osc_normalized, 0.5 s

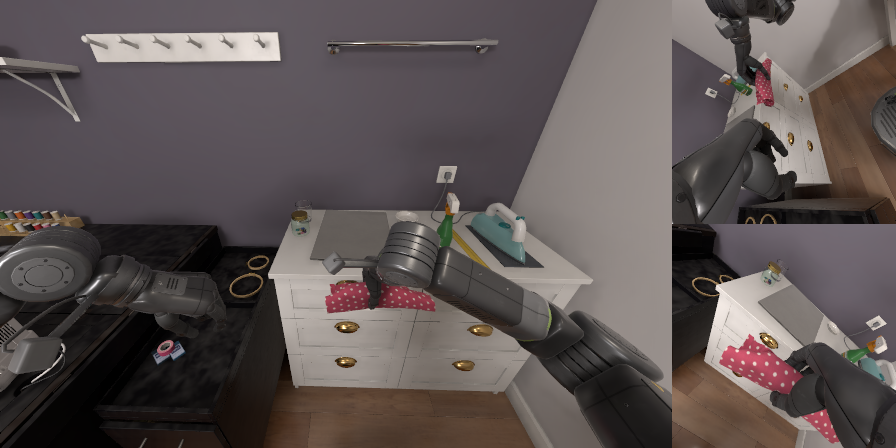R 469 -59 365, 0 0 -100, 100 9 0, 25, tips 18 32 125, 21 72 126, 4 71 125, -13 68 122, -28 75 109. L 367 250 384, 16 6 -98, -35 94 0, 13, tips 14 -27 124, 15 -66 125, 6 -43 74, -10 -40 66, -22 -39 59. Base. Camera 120 5 744, 87 4 -49, 4 -100 0

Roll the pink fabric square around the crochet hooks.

[0.001, 0.001, 0.000, 0.000, 0.000, 0.000, 0.50, 0.000, 0.000, 0.000, 0.000, 0.000, 0.000, 0.000, 0.000, 0.000, 0.000, 0.000, 0.000, 0.000, 0.000, 0.000, 0.001, 0.001, -0.001, 0.000, 0.000, 0.000, 0.73, 0.000, 0.000, 0.000, 0.000, 0.000, 0.000, 0.000, 0.000, 0.000, 0.000, 0.000, 0.000, 0.000, 0.000, 0.000, -0.043, -0.003, 0.000]
